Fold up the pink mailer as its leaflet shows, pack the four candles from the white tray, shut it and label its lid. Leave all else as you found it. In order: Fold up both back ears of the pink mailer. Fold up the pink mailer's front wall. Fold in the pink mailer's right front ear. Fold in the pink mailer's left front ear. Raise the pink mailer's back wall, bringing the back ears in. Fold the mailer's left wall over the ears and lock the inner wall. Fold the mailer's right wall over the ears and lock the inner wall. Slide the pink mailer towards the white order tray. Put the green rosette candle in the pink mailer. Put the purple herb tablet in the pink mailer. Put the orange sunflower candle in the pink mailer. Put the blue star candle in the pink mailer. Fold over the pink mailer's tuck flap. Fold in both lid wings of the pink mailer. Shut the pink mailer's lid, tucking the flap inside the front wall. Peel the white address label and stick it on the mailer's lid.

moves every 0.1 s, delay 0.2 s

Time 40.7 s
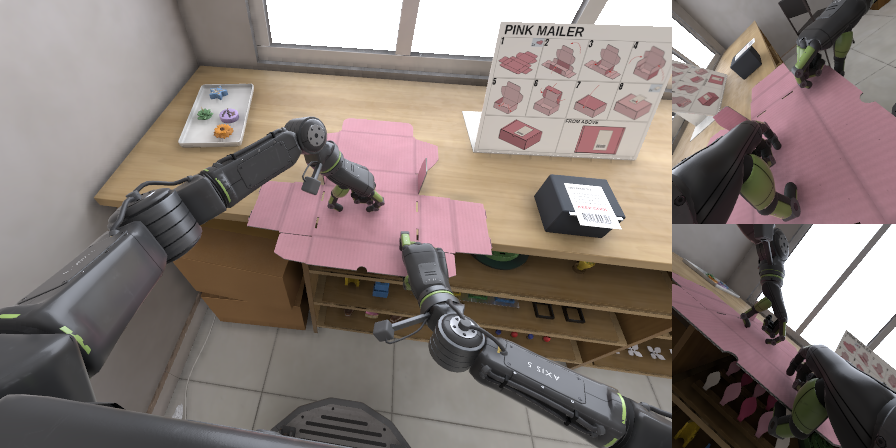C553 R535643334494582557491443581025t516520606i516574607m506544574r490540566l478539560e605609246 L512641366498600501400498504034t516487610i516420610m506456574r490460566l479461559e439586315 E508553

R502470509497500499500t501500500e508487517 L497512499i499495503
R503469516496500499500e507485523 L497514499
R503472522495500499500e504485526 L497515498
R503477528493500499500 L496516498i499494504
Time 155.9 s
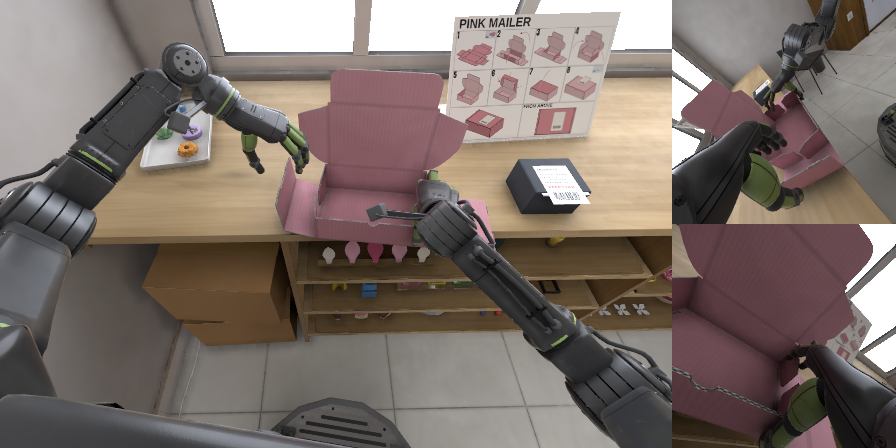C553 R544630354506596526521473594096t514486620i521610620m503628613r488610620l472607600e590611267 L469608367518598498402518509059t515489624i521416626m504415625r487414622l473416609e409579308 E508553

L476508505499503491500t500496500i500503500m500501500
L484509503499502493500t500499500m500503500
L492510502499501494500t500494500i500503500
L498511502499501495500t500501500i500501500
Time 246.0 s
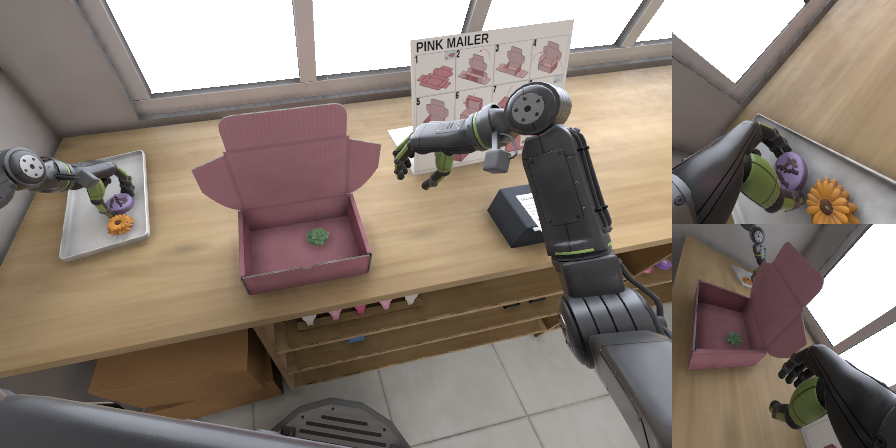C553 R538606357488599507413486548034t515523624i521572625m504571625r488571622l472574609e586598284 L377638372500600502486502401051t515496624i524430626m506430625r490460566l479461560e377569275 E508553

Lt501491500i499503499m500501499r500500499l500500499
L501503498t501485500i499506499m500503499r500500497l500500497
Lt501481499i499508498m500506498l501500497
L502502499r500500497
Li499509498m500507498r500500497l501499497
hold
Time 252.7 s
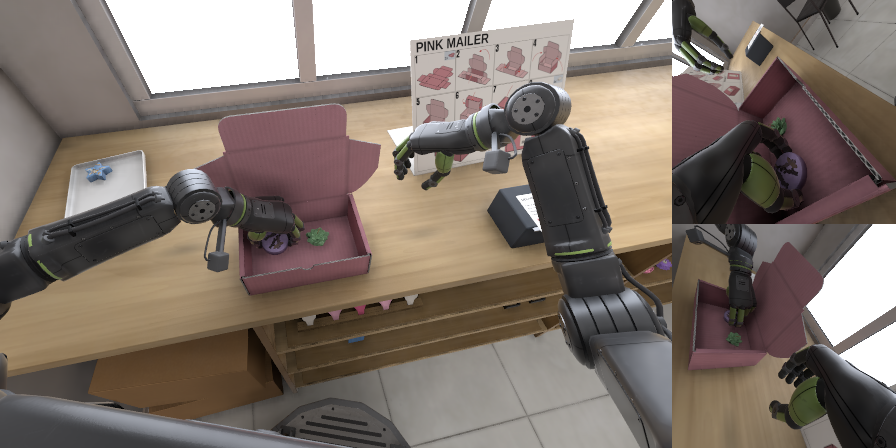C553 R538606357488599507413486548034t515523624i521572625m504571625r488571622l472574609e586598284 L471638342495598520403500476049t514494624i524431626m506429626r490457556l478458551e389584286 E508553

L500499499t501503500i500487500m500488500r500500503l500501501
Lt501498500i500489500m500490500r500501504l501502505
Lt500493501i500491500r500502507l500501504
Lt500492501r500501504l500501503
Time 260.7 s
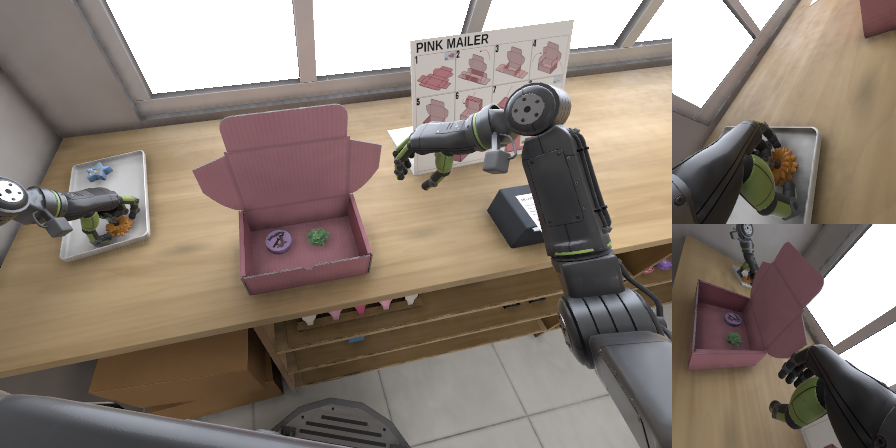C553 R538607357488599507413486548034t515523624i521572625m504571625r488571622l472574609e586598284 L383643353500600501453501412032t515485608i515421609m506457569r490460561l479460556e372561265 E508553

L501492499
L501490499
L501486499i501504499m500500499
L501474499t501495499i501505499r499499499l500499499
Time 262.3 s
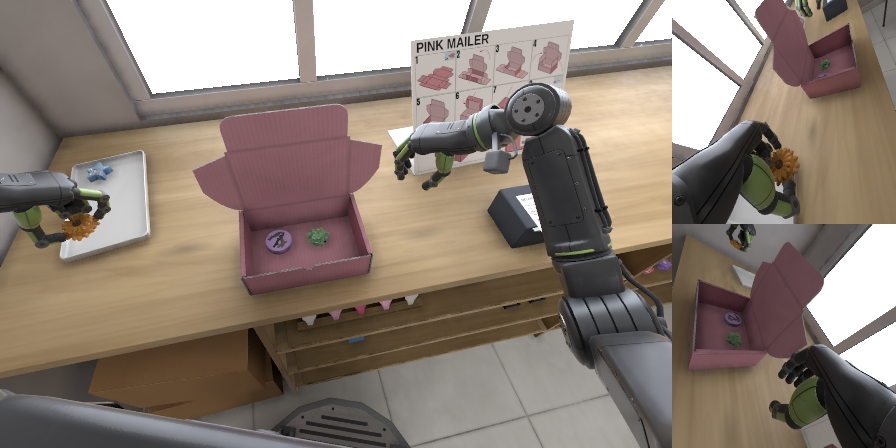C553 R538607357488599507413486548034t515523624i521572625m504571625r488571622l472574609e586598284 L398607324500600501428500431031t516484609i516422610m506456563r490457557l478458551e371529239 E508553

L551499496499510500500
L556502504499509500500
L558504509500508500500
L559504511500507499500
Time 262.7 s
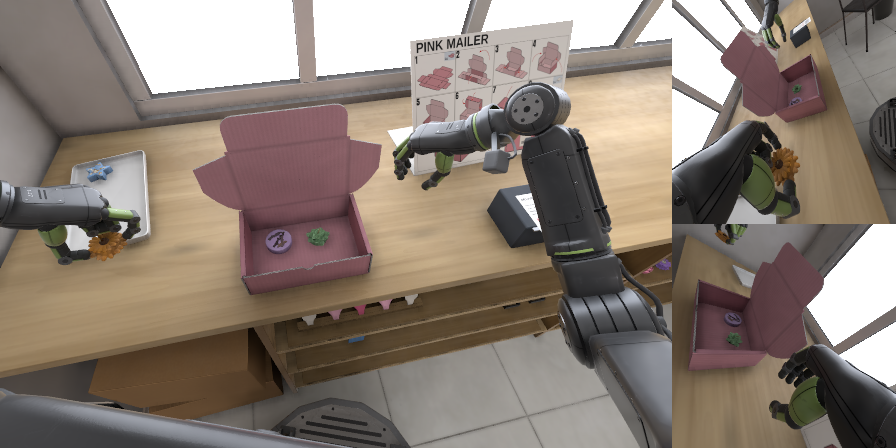C553 R538607357488599507413486548034t515523624i521572625m504571625r488571622l472574609e586598284 L418606318500600500417500445031t516484609i516422610m506456563r490457557l478458551e370531244 E508553

L560503510500507499500
L560503510500507500500
L559504510500507500500e517567550
L559503511501507499500e527558551
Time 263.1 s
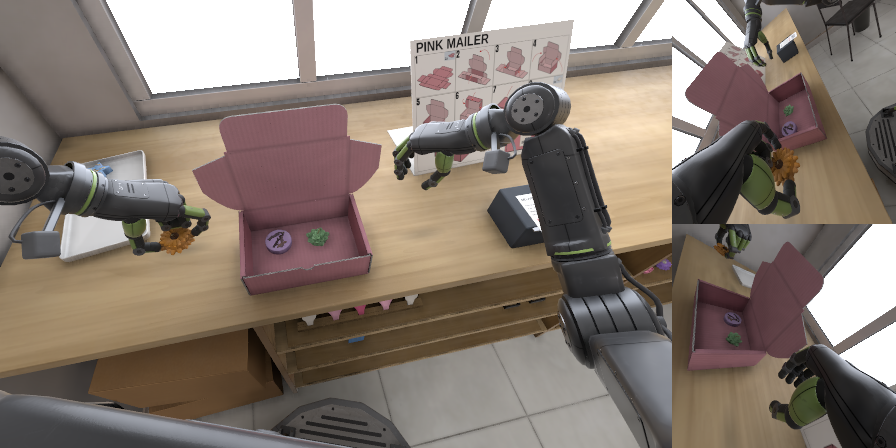C553 R538607357488599507413486548034t515523624i521572625m504571625r488571622l472574609e586598284 L443608322500600499411500455031t516484609i516422610m506456563r490457557l478458551e370555263 E508553

L560503511501507500500e535548552
L560504510500508500500e542539551
L560503509500508500500
L560503509500508500500
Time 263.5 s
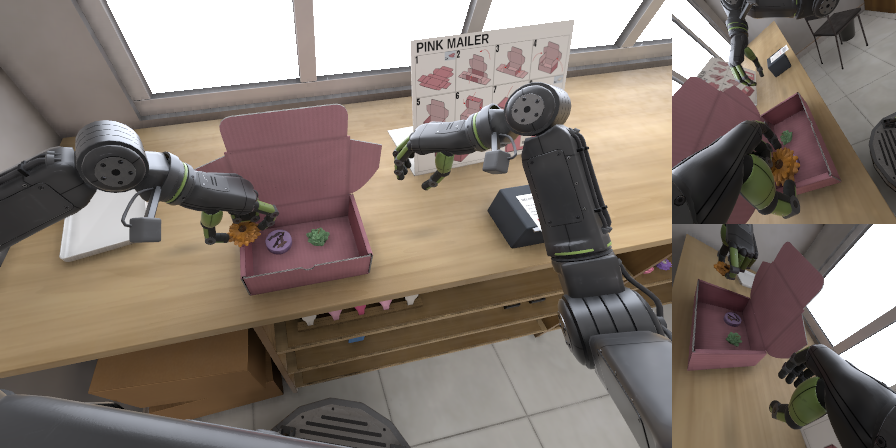C553 R538607357488599507413486548034t515523624i521572625m504571625r488571622l472574609e586598284 L469610327500600499406500465031t516484609i516422610m506456563r490457557l478458551e385577285 E508553

L555503509501507499500
L534502505501504499500
L511500500
hold
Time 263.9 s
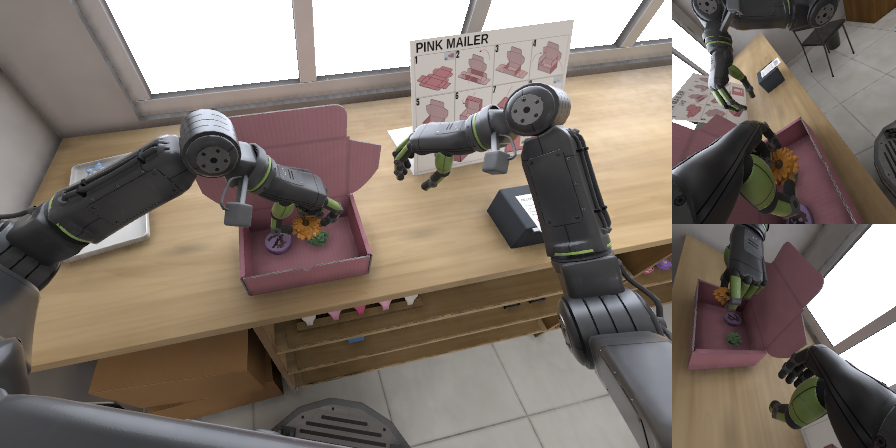C553 R538607357488599507413486548034t515523624i521572625m504571625r488571622l472574609e585599283 L493612332500600499403500476031t516484609i516422610m506456563r490457557l478458551e403585300 E508553

hold
L500499499
hold
L501507500
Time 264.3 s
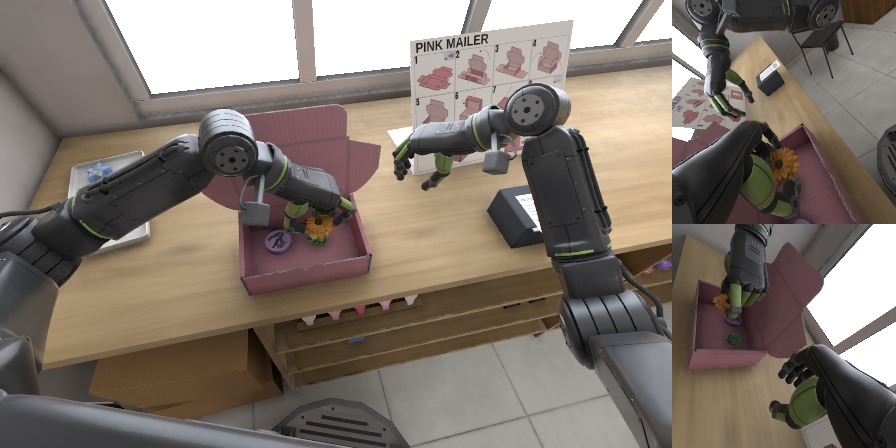C553 R538607357488599507413486548034t515523624i521572625m504571625r488571622l472574609e586599284 L494612332500600500403500476031t516484609i516422610m506456563r490457557l478458551e403585300 E508553

L500520500
L500530499
L500533499
L500532499
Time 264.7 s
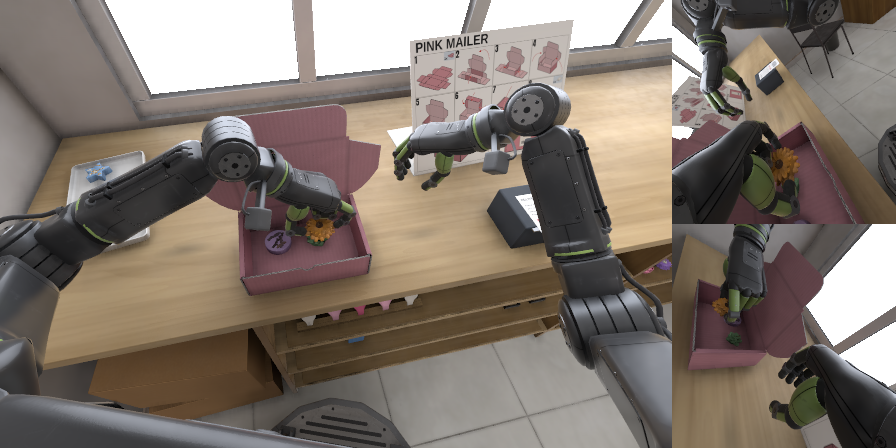C553 R538607357488599507413486548034t515523624i521572625m504571625r488571622l472574609e586599283 L494618332501600499403500476031t516484609i516422610m506456563r490457557l478458551e403588298 E508553

L500530500
L500528500501501501500
L500524500
L500520501
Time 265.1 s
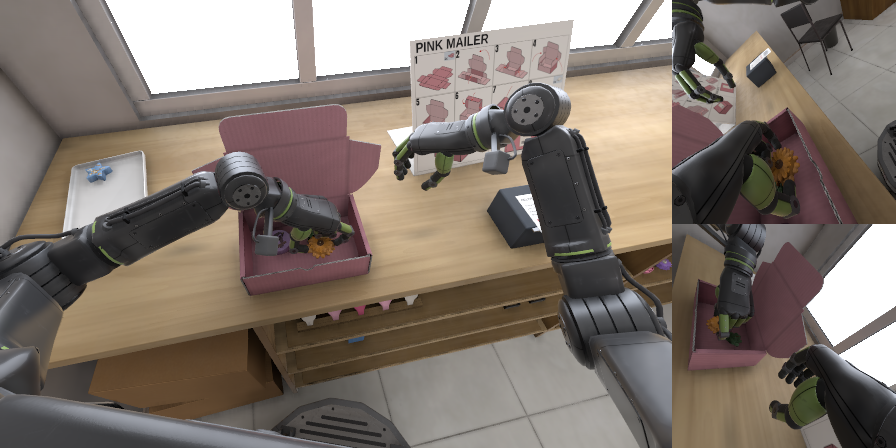C553 R538607357488599507413486548034t515523624i521572625m504571625r488571622l472574609e586599283 L494633332500600499403500476031t516484609i516422610m506456563r490457557l478458551e404593294 E508553

L500517501
L500512500
L500505500
Lt500496499i500504499
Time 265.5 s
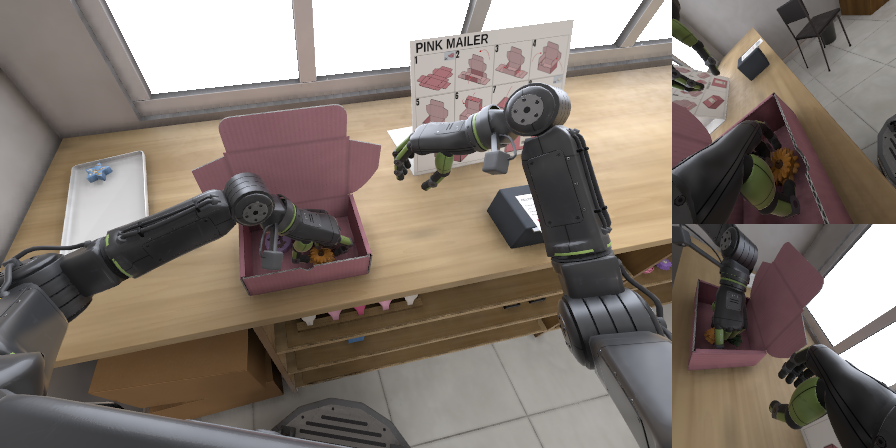C553 R538607357488599507413486548034t515523624i521572625m504571625r488571622l472574609e586599283 L494642333500600500403500477031t516484609i516422610m506456563r490457557l478458551e404596293 E508553

Lt500500501i500499500
Lt500501502i500498502
hold
L500492498i500500502
L500477497
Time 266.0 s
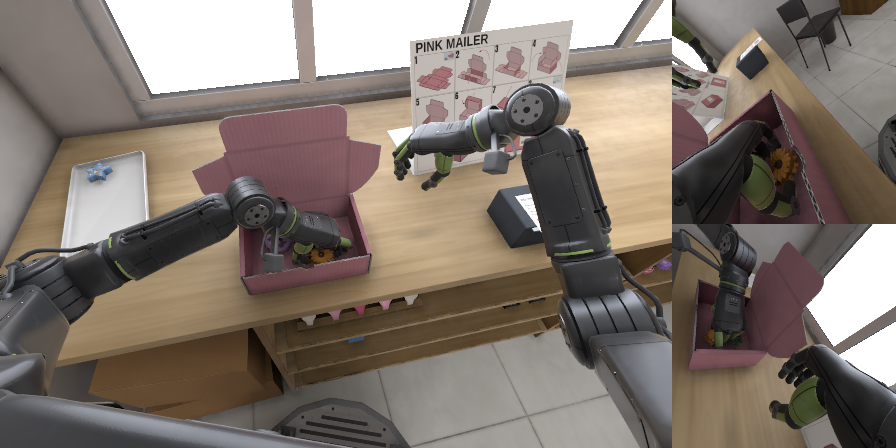C553 R538607357488599507413486548034t515523624i521572625m504571625r488571622l472574609e586599284 L494642333500600500403500477033t516486610i516420610m506456563r490457557l478458551e404596293 E508553

L500463498m500500501
L500456499t500501500m500501505r500502503l500500503
L500451500i499499500m500502507r500501503l501502505
L500448500t499502500m500501507r500502507l501503504
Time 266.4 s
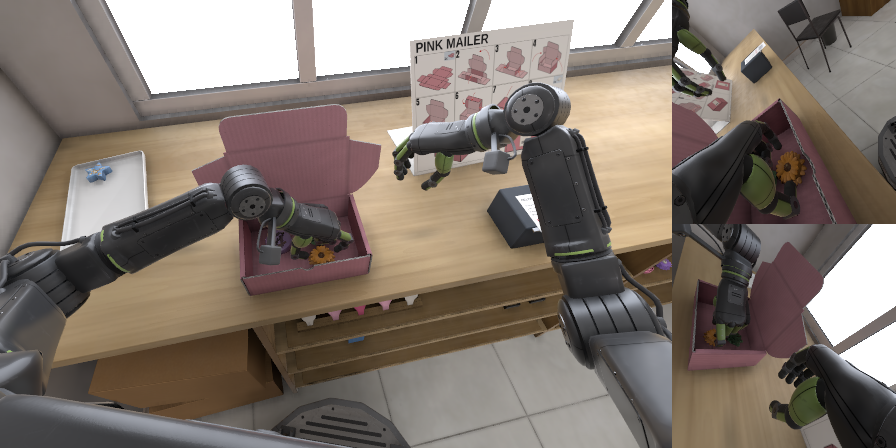C553 R538607357488599507413486548034t515523624i521572625m504571625r488571622l472574609e586598283 L494631333500600500403500477032t516485610i516421612m506456564r490457557l478458551e403591296 E508553

L500458499m500500506l501502504
L500480499499500500500m500499504r500501505l501501503
Lr500500502l500500502
Lr500500502l500500502
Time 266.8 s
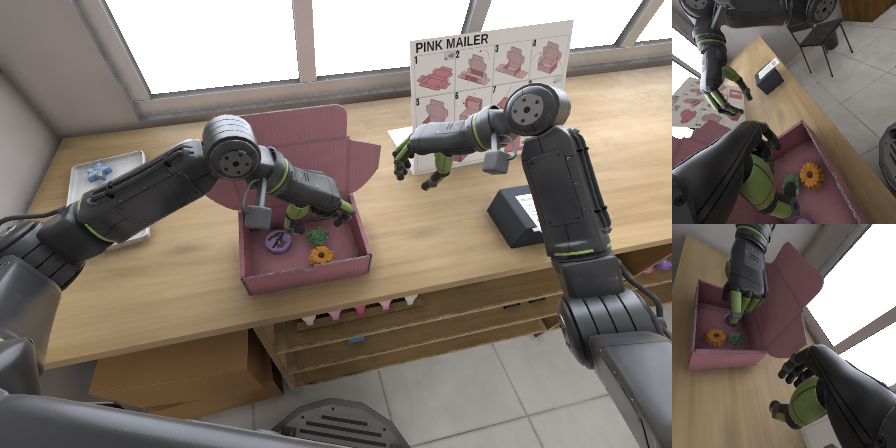C553 R538607357488599507413486548034t515523624i521572625m504571625r488571622l472574609e586599283 L493613333500600500403500477034t515487610i515420612m506457573r490460564l479461557e404585300 E508553

Lr500500501
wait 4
Lt500501501i500498501m500500501
Lt501504507i501493508m499499512
Lt503512512i502484513m499491532
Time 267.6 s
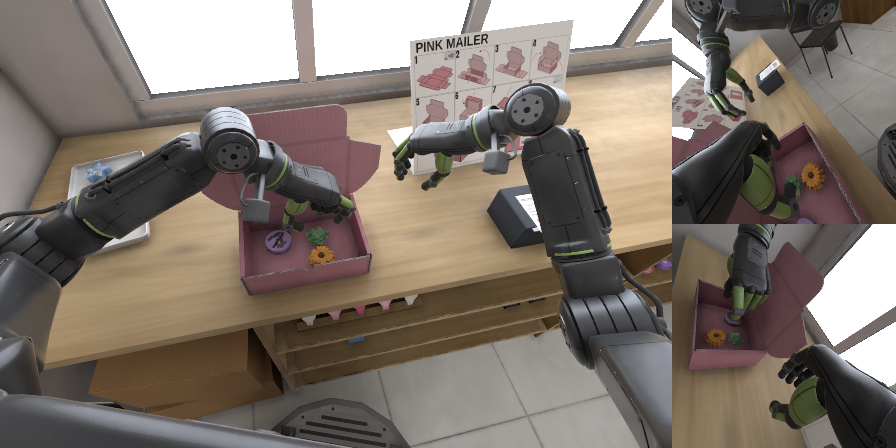C553 R538607357488599507413486548034t515523624i521572625m504571625r488571622l472574609e586599283 L493613333500600500403500477034t515487610i515420612m506456574r490460566l479461560e404585300 E508553

Lt501519511i506480510m499462546
Lt498519505m501441536
Lt501513501i505493500m501449517
Lt500506500i504497500m501472502
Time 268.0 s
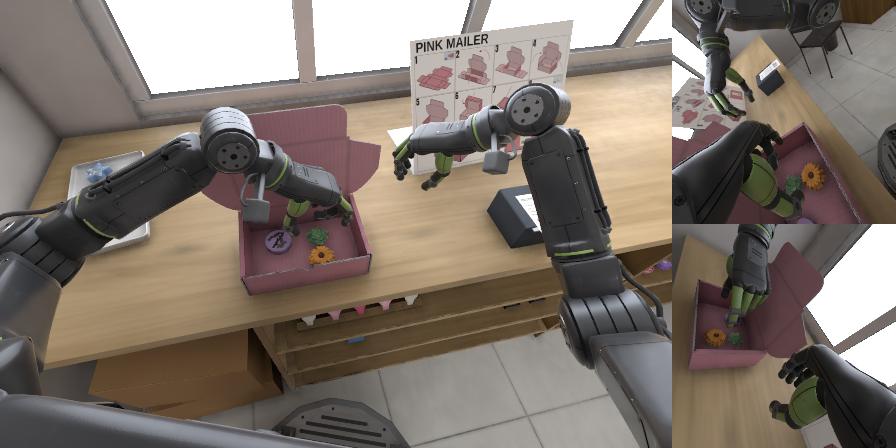C553 R538607357488599507413486548034t515523624i521572625m504571625r488571622l472574609e586599283 L493613333500600500403500477072t517503623i519399624m505435617r490460566l479461560e404585300 E508553

Lt500502500
hold
Lt499500500m500499500e502504499
Le508516496
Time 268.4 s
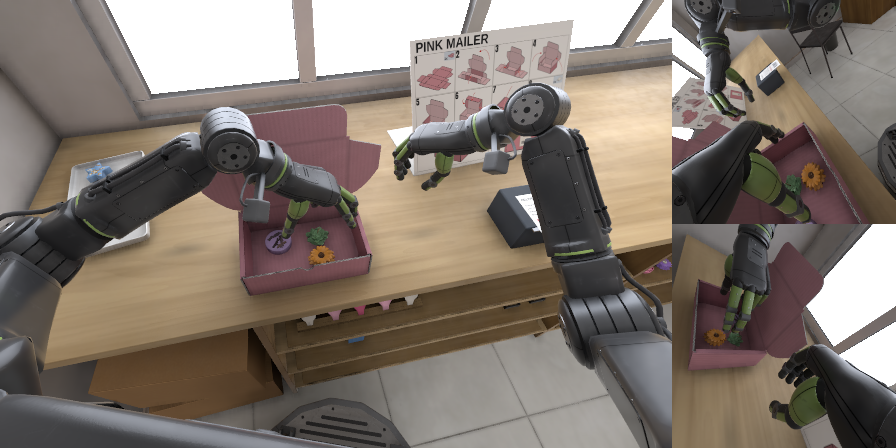C553 R538607357488599507413486548034t515523624i521572625m504571625r488571622l472574609e586599283 L493613333500600500403500477096t516512623i524394624m506395625r490460566l479461560e404585300 E508553

Le514526493
L500500498e518528492
Le520527491
Le523527491
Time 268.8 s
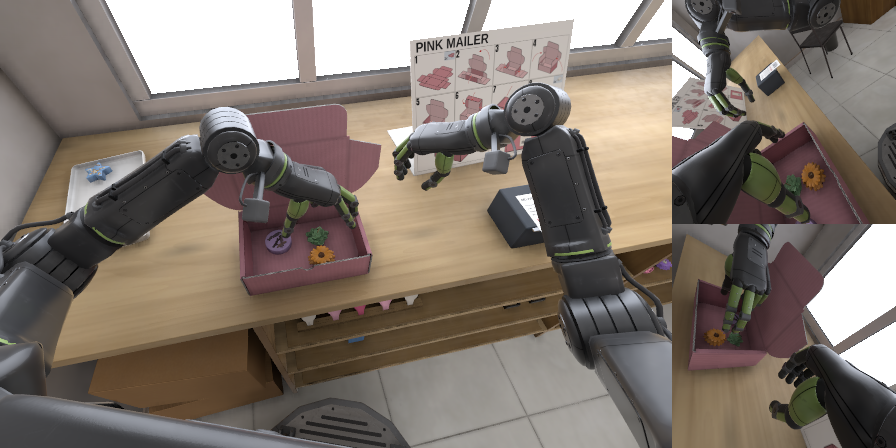C553 R538607357488599507413486548034t515523624i521572625m504571625r488571622l472574609e586598283 L493612333500600500403500477096t515512623i524394624m506394625r490460566l479461560e409594297 E508553

Le526526491
Le520519493
hold
hold
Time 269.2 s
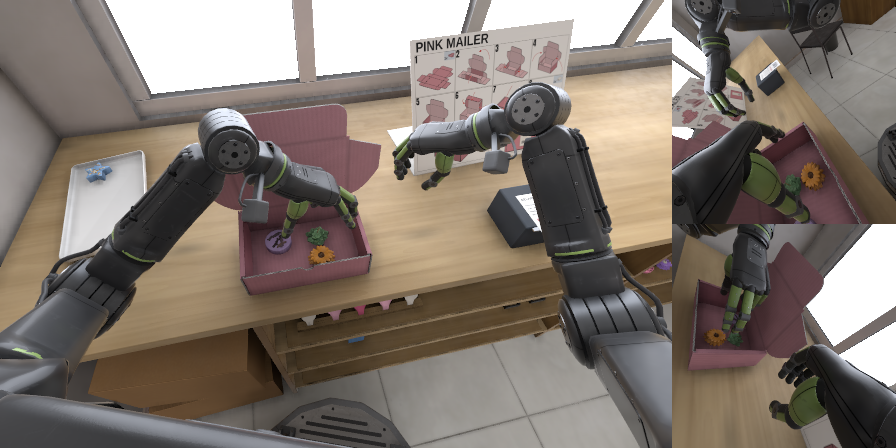C553 R538607357488599507413486548034t515523624i521572625m504571625r488571622l472574609e586598284 L493613333500600500403500476096t515512623i524394624m506394625r490460566l479461560e419605294 E508553

L474497497501497500500t500498501i500502501m500503500
L448495496502493501500t500488501i500512501m500513500
L438494495502492501500
L439495495501493501500t500494500i500504500m500505500e458491469
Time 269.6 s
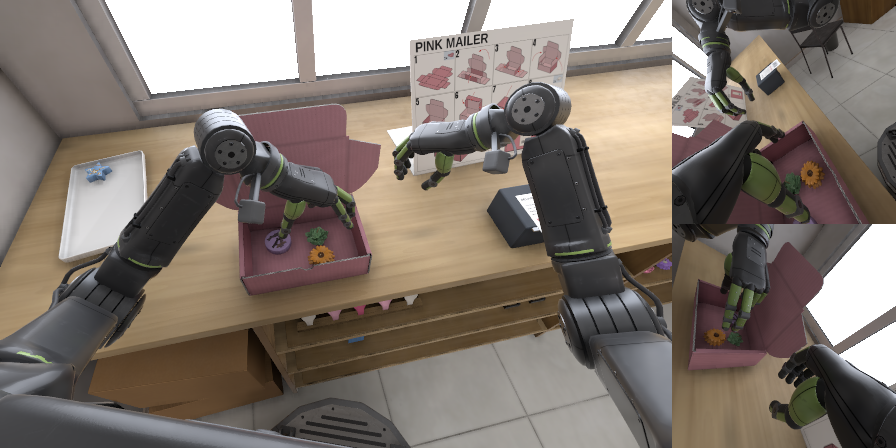C553 R538607357488599507413486548034t515523624i521572625m504571625r488571622l472574609e585598283 L485612333500600501404500473096t515511623i524396625m506396625r490460566l479461560e409604288 E508553

L440495495501493501500t500499500i500499500m500501500e461489466
L441495496502493501500t500494501i500503500m500504500r500500499l500500499e463486464
L441494496502493501500t500498500i500504500m500502500r500499500l501500500e467484463
L441494496501493501500t500495500i500501500m500502500r500500499e472485463
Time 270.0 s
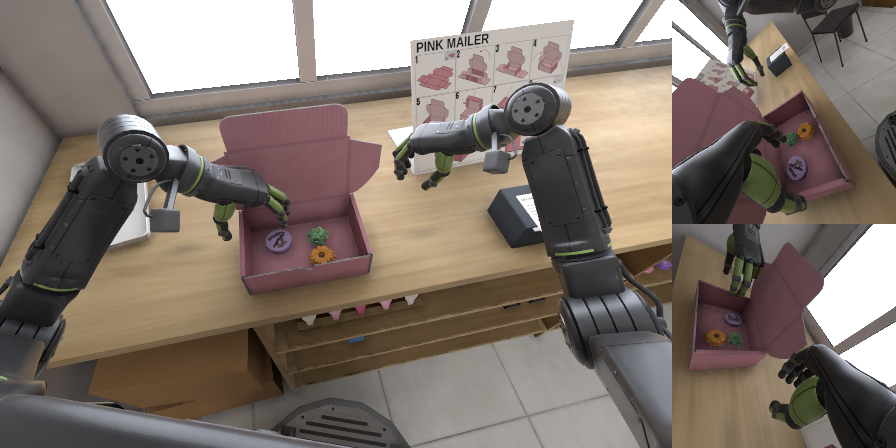C553 R538607357488599507413486548034t515523624i521572625m504571625r488571622l472574609e586598284 L459610331499600504407500462082t515501624i524404626m506405625r490460566l479461560e392599273 E508553

L441495495501493502500t500501500i500500499m500499500r500500501e479488465
L441495495502493502500i500500499e486493468
L441494496502492501500i500501500e492497472
L441494496502492501500e496499478
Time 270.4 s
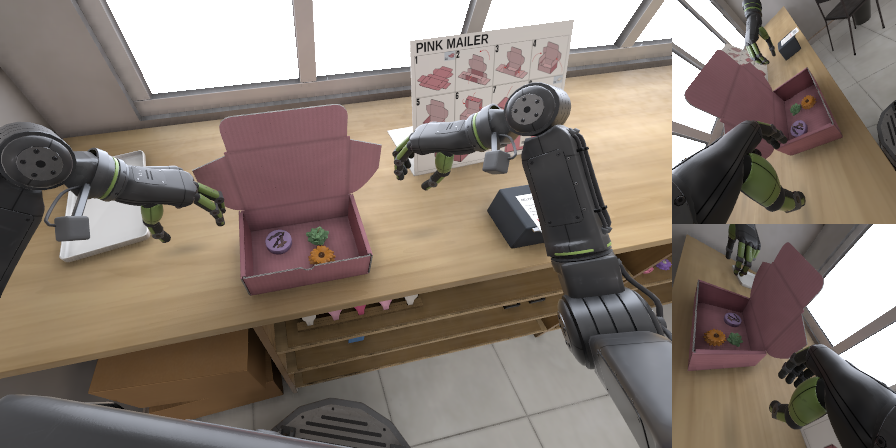C553 R538607357488599507413486548034t515523624i521572625m504571625r488571622l472574609e586599284 L433608330497600506412500453076t515498625i524407625m506407625r490460566l479461559e382594257 E508553

L442496498501493502500e498500484
L444497502501492502500
L449499511502491501500
L455502521502490501500i500499500
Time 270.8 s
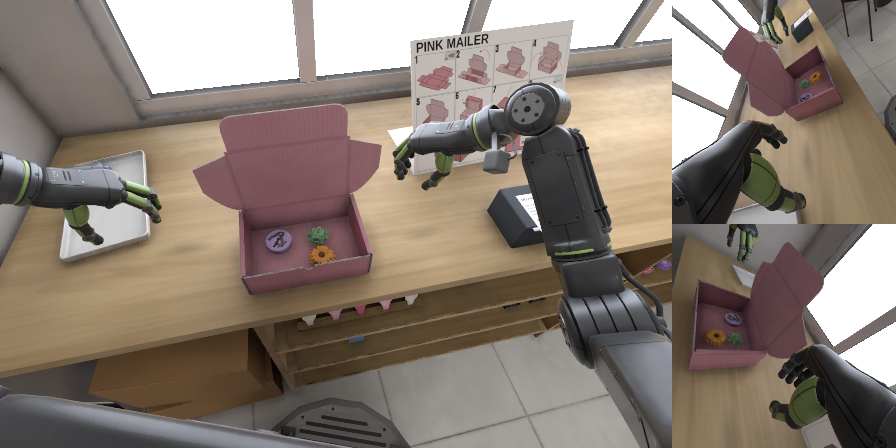C553 R538607357488599507413486548034t515523624i521572625m504571625r488571622l472574609e586598284 L407606330495600508418501443077t515499625i524408625m506407625r490460567l479461560e381594250 E508553

L461504534502489502500
L465506543503489502500
L467507547503488502500
L469508549503488502500
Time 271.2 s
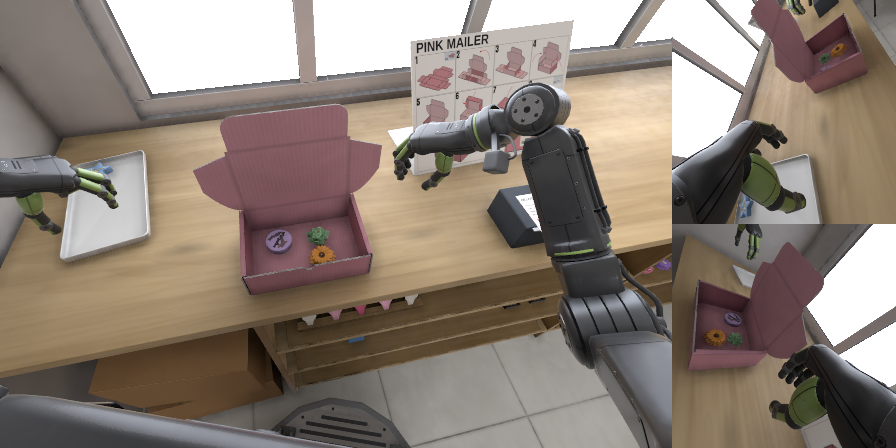C553 R538607357488599507413486548034t515523624i521572625m504571625r488571622l472574609e586598284 L387608342492599510428502431077t515499625i524407625m506407625r490460567l479461560e379589256 E508553

L469508550504488502500
L469508549504488502500
L470508549504488502500
L473507546504489502500
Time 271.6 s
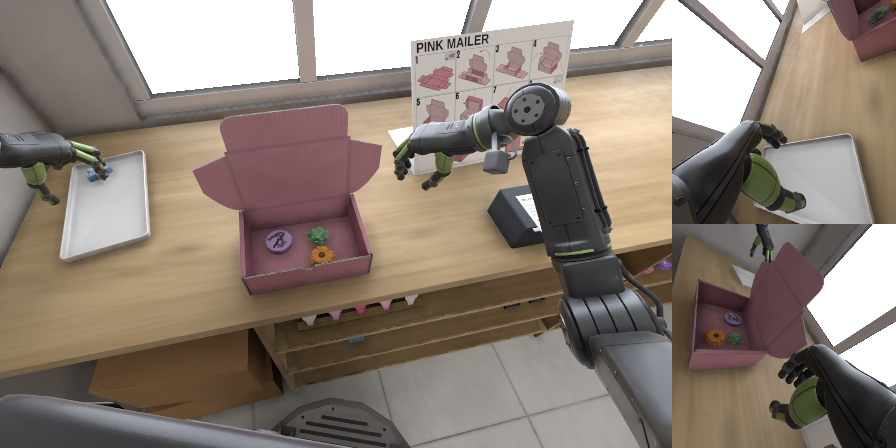C553 R538607357488599507413486548034t515523624i521572625m504571625r488571622l472574609e586598284 L372612363488599513441503419077t515499625i524407625m506407625r490460567l479461560e381583272 E508553

L485503530502493502500
L497500511
hold
hold
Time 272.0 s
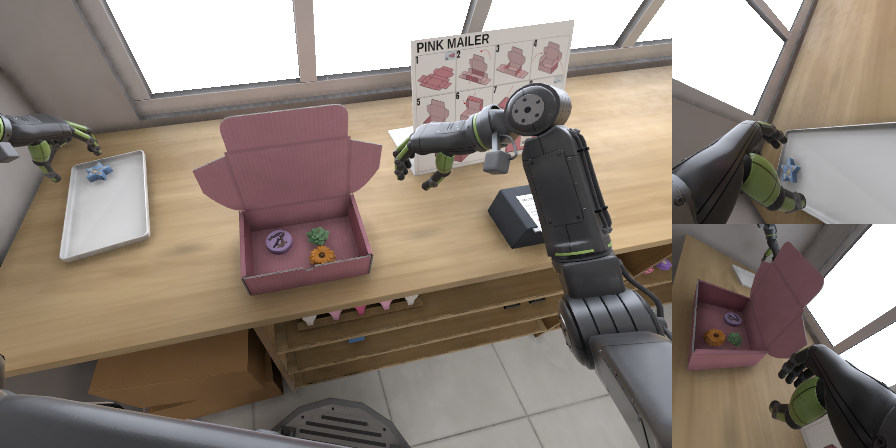C553 R538607357488599507413486548034t515523624i521572625m504571625r488571622l472574609e586598283 L362614379485598514452505412077t515499625i524407625m506407625r490460567l479461560e387579285 E508553

hold
hold
L502498500
L503497500
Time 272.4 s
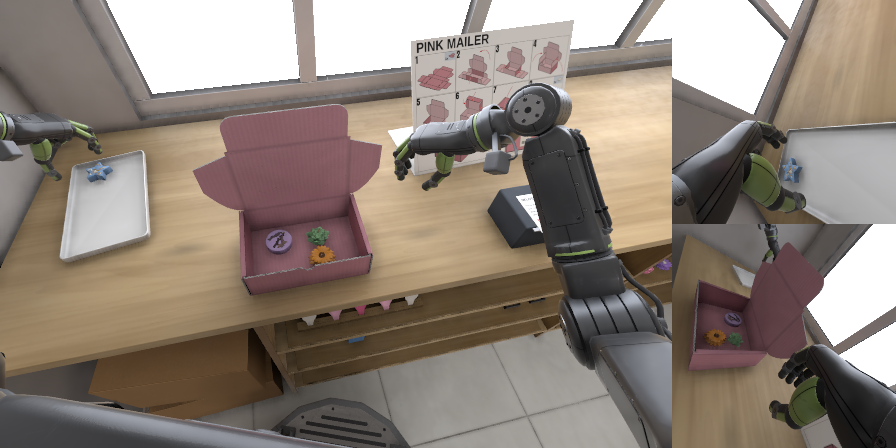C553 R538607357488599507413486548034t515523624i521572625m504571625r488571622l472574609e586599283 L362615379484598514452505412077t515499625i524407625m506407625r490460567l479461560e387579286 E508553

hold
hold
hold
B499503498
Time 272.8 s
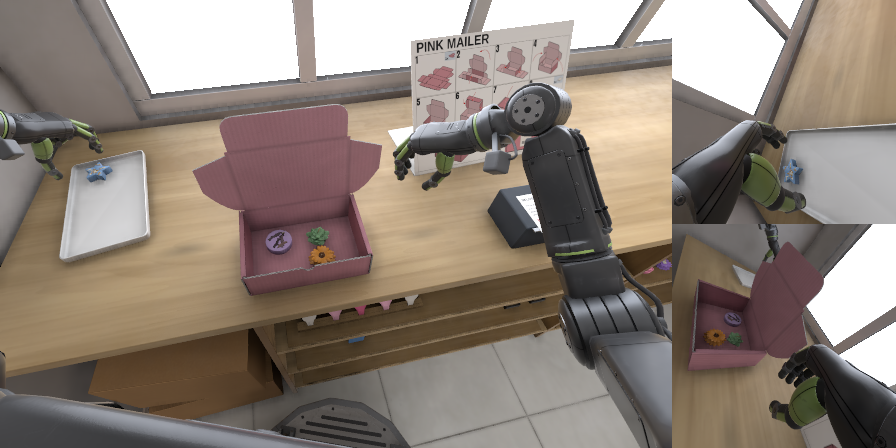C553 R538607357488599507413486548034t515523624i521572625m504571625r488571622l472574609e586598283 L363614379484598514452505413077t515499625i524407625m506407625r490460567l479461560e387579286 E508553

B494512492
B488525482
L497500497 B483537473
B480545468
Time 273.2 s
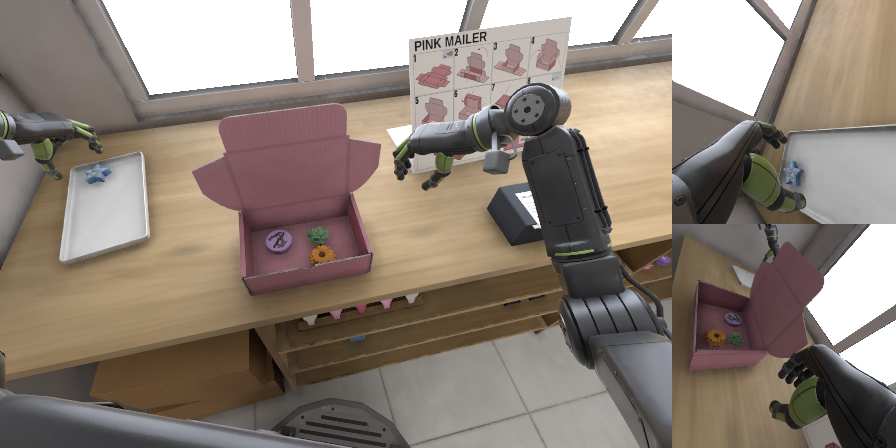C553 R537607357487599507413486548034t515523624i521572625m504571625r488571622l472574609e584598283 L362614379484598514452505412077t515499625i524407625m506407625r490460567l479461560e384579285 E508553

B478549466
B479547467
B482541471
B486531478
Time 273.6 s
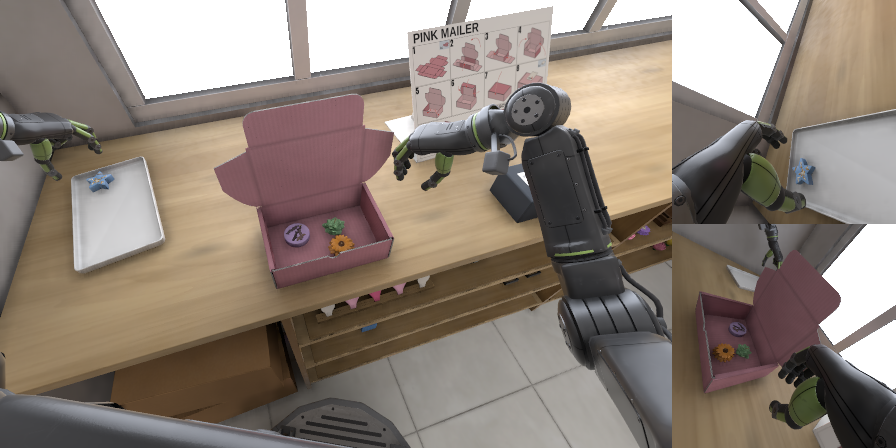C553 R538606357488599507413486548034t515523624i521572625m504571625r488571622l472574609e587599284 L363615379485598514452505412077t515499625i524407625m506407625r490460567l479461560e388579286 E508553

B492518487
hold
hold
hold
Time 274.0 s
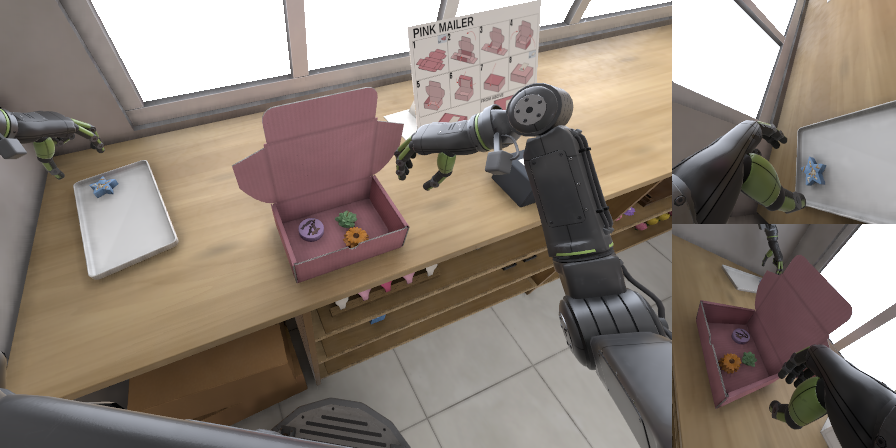C553 R540607357488599507413486548034t515523624i521572625m504571625r488571622l472574609e588599284 L364615380485598514452505413077t515499625i524407625m506407625r490460567l479461560e389580286 E508553

hold
hold
hold
hold
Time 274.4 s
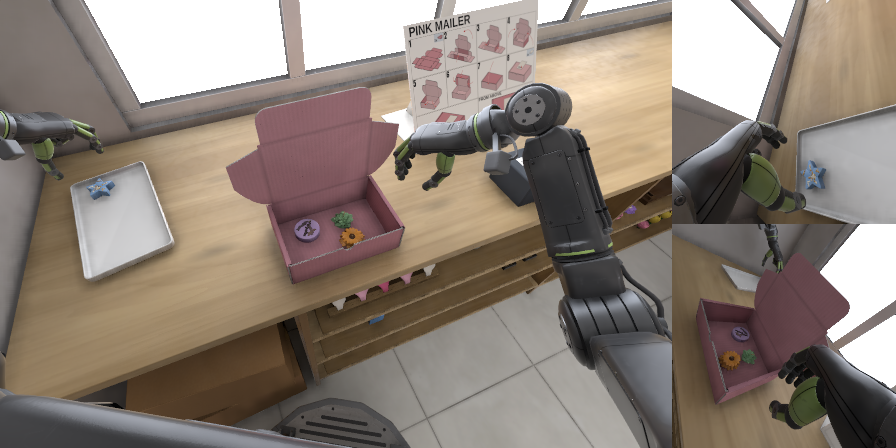C553 R538607357488599507413486548034t515523624i521572625m504571625r488571622l472574609e586599283 L362614379484598514452505413077t515499625i524407625m506407625r490460567l479461560e386579286 E508553

hold
hold
hold
L499511500500502502500m500501500r500500499
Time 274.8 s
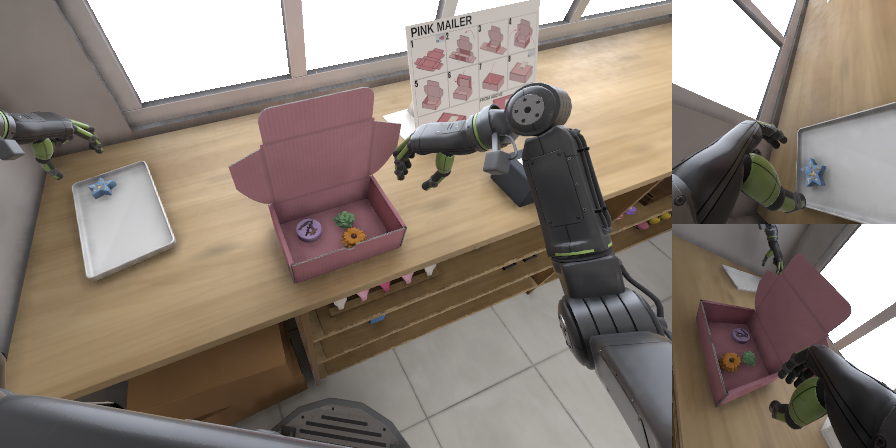C553 R538607357488599507413486548034t515523624i521572625m504571625r488571622l472574609e586598283 L363614379484598514452505413077t515499625i524407625m506407625r490460567l479461560e387579286 E508553

L497523502501505503500t500494500i500504500m500504500l500500499
R500499499 L498526502501505503500t500498500i500503500m500503500l499500500
L499524502501504503500t500493500i500504500m500504500
L500523501501504503500t500501500i499500500m501500500l500500501
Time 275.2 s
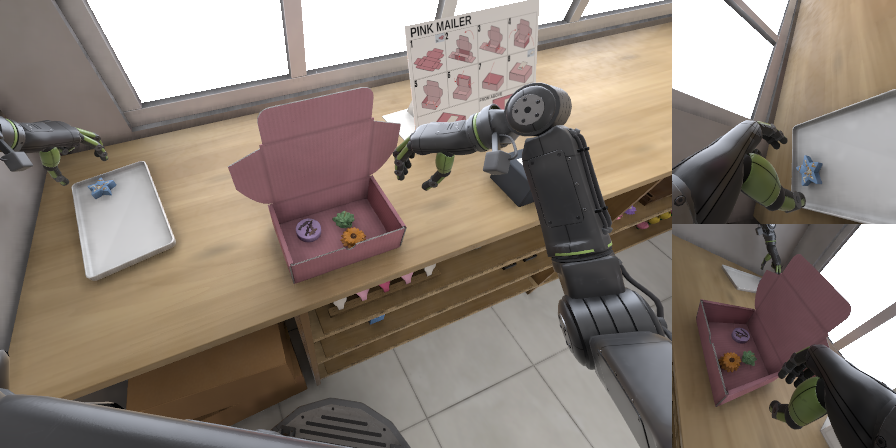C553 R538607357488599507413486548034t515523624i521572625m504571625r488571622l472574609e586599283 L361623380482597516447504415071t515496625i524410625m506410625r490460566l479461559e389581288 E508553

L500520500500503502500i500499500m500499500
L500518500500502501500i500499500l501500500
L500516499
L501515498
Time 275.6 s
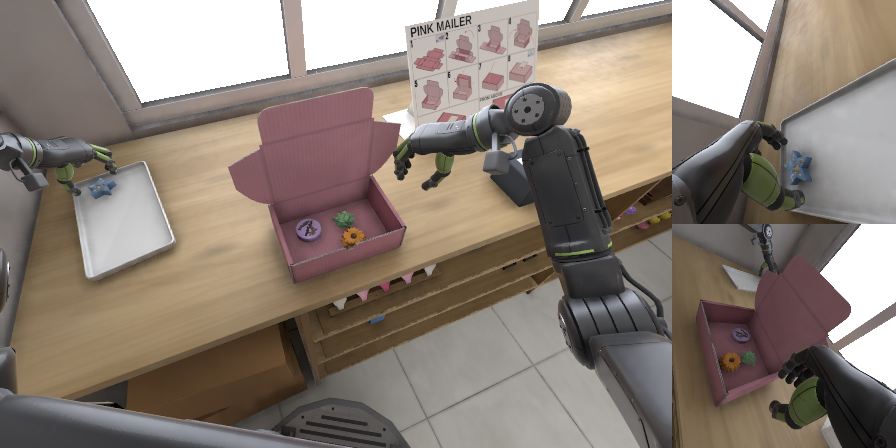C553 R538607357488599507413486548034t515523624i521572625m504571625r488571622l472574609e586598283 L361633381480596517443503418072t515496625i524410625m506410625r490460566l479461560e392581291 E508553

L502513499
L502507499
L501502498500500501500
Lt500499500
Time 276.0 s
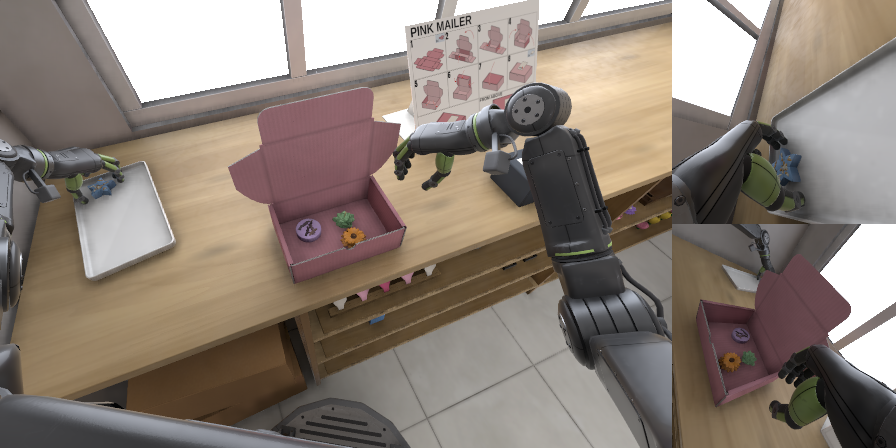C553 R538607357488599507413486548034t515523624i521572625m504571625r488571622l472574609e586599284 L360638382480596517443503418073t515497625i524410625m506410625r490460566l479461560e394582293 E508553

hold
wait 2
Lt500495500i500505500m500505500
hold
Lm500505500
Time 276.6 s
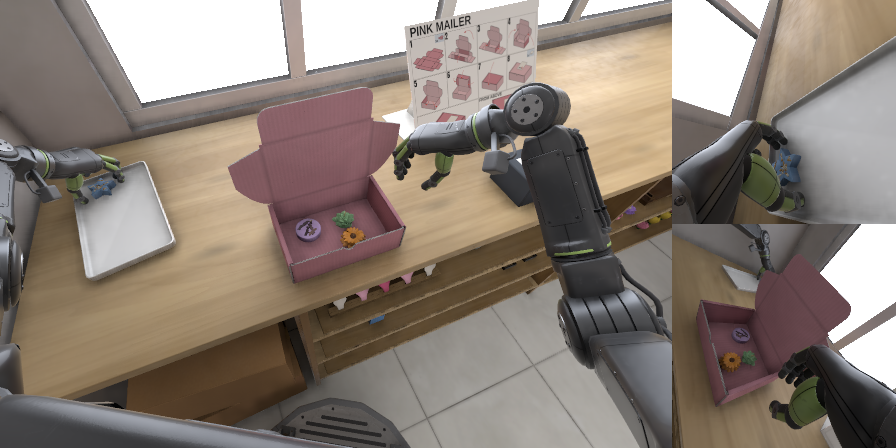C553 R538607357488599507413486548034t515523624i521572625m504571625r488571622l472574609e586598284 L360638382479596517443503418072t515497624i523410625m506411625r490460566l479461560e393582293 E508553

Lt501495500i500506500m500505500
Lm500505500
Lt501495500i500506500m500505500
Lt501495500i500506500m500505500
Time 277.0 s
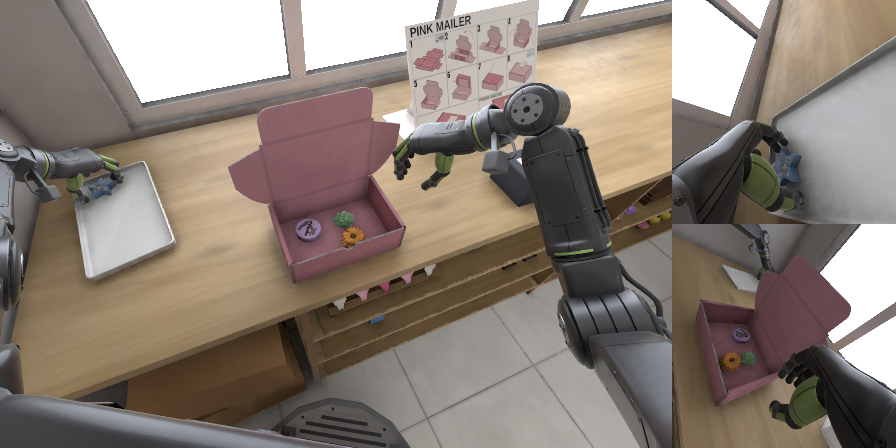C553 R538607357488599507413486548034t515523624i521572625m504571625r488571622l472574609e586598284 L360638382479596518443503418063t514494624i523414625m506418625r490460566l479461560e394582293 E508553

Lt501495500m500505500
Lt501494500i501505500m500505500
Lt501494500i501505500m500505500
L500502497i501505500m500505500
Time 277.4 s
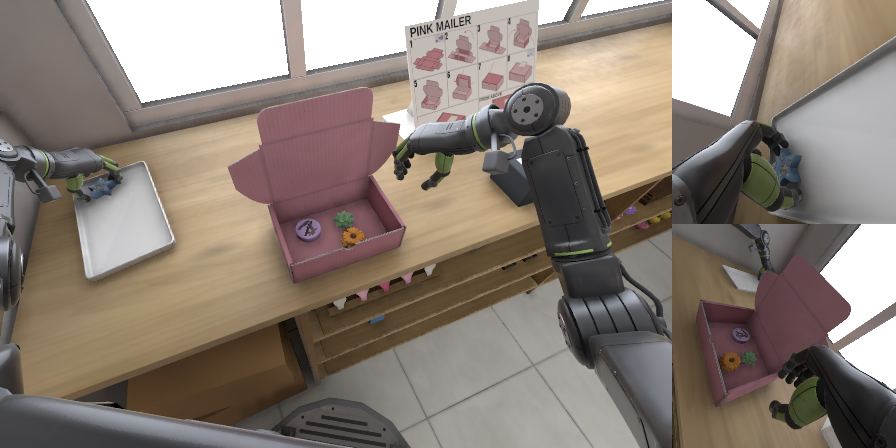C553 R538607357488599507413486548034t515523624i521572625m504571625r488571622l472574609e586598284 L360638382479596518443503418055t514491624i523417625m506424625r490460566l479461560e394582293 E508553

Lt501495500i500505500m500505500
Lt501495500m500505500
Lt501495500i500505500m500505500
Lt501495500i500500501m500505500
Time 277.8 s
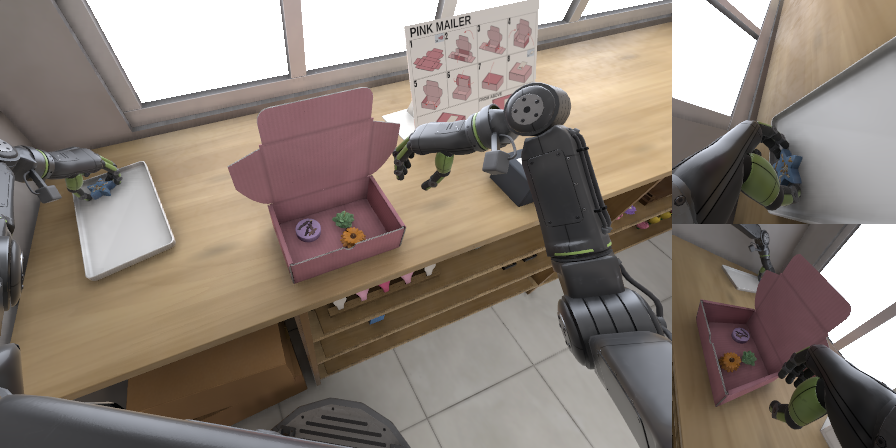C553 R538607357488599507413486548034t515523624i521572625m504571625r488571622l472574609e586598284 L360638382480596518443503418047t514486624i524419625m506430625r490460566l479461560e393582293 E508553

Lt501495500m500505500
Lt500495500m500505500
Lt500496500m500505500
Lt500496500i500500499m500505500
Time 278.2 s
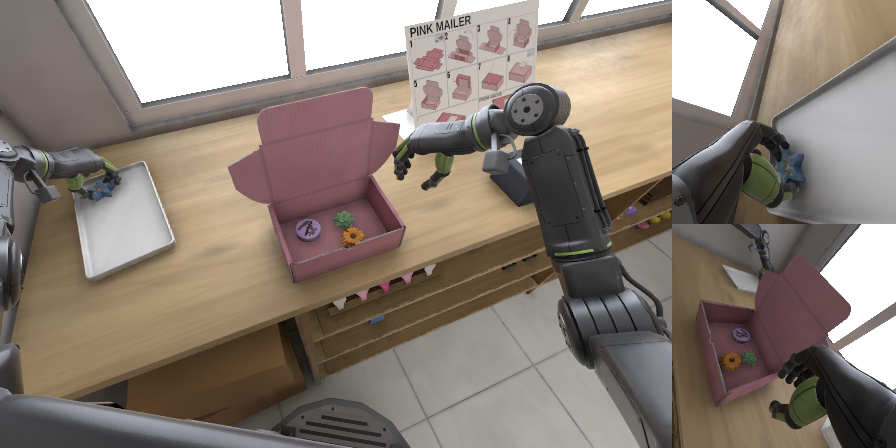C553 R538607357488599507413486548034t515523624i521572625m504571625r488571622l472574609e586598284 L360638382480596518443504418038t515481624i523419626m506436625r490460566l479461560e393582293 E508553

Li500503500m500502499
L501502498t501490498i500506499m500503497r500500497l500500498
Lt501486497i500508499m500506496
Lr500500497l501500497
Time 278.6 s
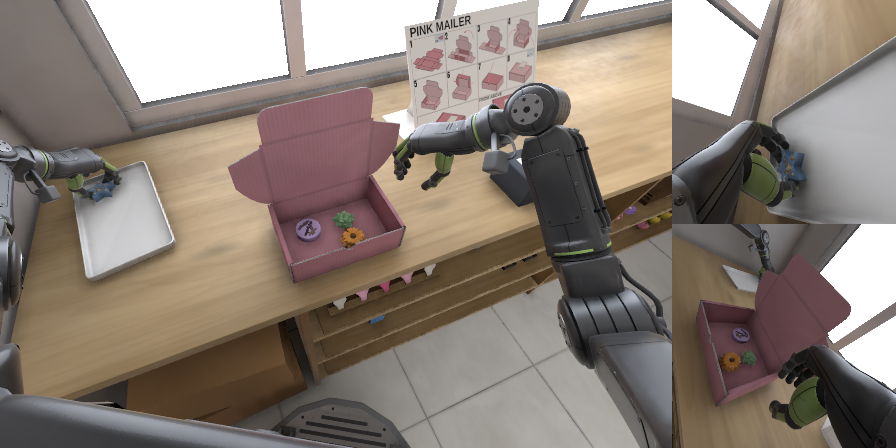C553 R538607357488599507413486548034t515523624i521572625m504571625r488571622l472574609e586598284 L360638382480596518443503418036t515480624i523420625m506437625r490460565l479461559e393582293 E508553

Lt501487498i500508500m500508498r500500497
Ll501499497
Lr500500497
Ll500500498
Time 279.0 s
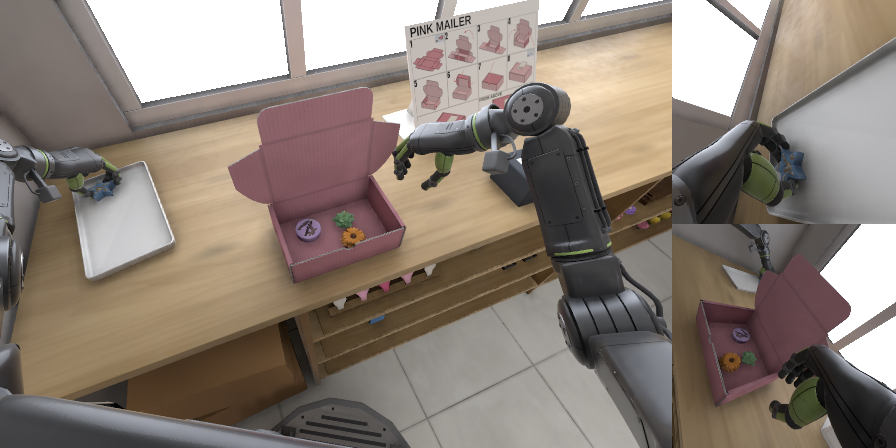C553 R538607357488599507413486548034t515523624i521572625m504571625r488571622l472574609e586598284 L360638382480596518443504418034t515478624i523421626m506437625r490460561l479461556e394582293 E508553

Lr500499497l500500498
hold
L501498499500500500500
L501497499r500499498l500499498
L502496500
L502494499499499500500t500491498i499504499m500506497
